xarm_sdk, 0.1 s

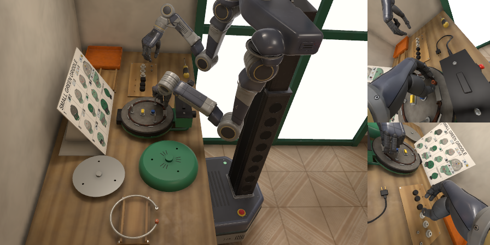R 388 -341 163, 0 0 -100, 80 60 0, 28, tips 15 25 125, 24 68 125, 6 68 125, -10 40 66, -21 39 60. L 360 -58 98, 0 0 -100, -9 100 0, 22, tips 15 -28 124, 23 -65 125, 6 -65 125, -10 -40 66, -21 -39 60. Base. Camera 548 1085 1092, -18 -70 -69, -98 17 8
right.set_servo_cartesian([388.3, -341.2, 162.6, 179.8, -0.2, 127.2])
right.set_gripper_position(249)
right.move_thumb(15.1, 25.3, 124.7)
right.move_index(23.9, 68.5, 125.5)
right.move_middle(5.7, 68.4, 124.8)
right.move_ring(-10.0, 40.2, 66.0)
right.move_little(-21.5, 38.9, 59.6)
left.set_servo_cartesian([360.4, -58.0, 98.4, -179.9, -0.1, -175.0])
left.set_gripper_position(194)
left.move_thumb(14.6, -28.2, 124.3)
left.move_index(23.3, -65.2, 124.9)
left.move_middle(6.3, -65.1, 125.1)
left.move_ring(-10.1, -40.1, 65.9)
left.move_little(-21.5, -38.8, 59.7)
base.move(0.0, 0.0, 0.0)

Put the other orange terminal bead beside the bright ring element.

right.set_servo_cartesian([388.5, -341.1, 162.5, 179.8, -0.2, 127.2])
right.move_thumb(15.3, 25.4, 124.7)
right.move_index(24.1, 68.8, 125.5)
right.move_ring(-10.0, 40.3, 66.2)
right.move_little(-21.0, 39.2, 59.7)
left.set_servo_cartesian([360.4, -57.7, 83.9, -179.8, 0.1, -175.0])
left.move_thumb(14.6, -27.7, 124.3)
left.move_index(23.2, -64.9, 124.9)
left.move_little(-21.2, -38.8, 59.8)
base.move(0.0, -0.1, 0.0)
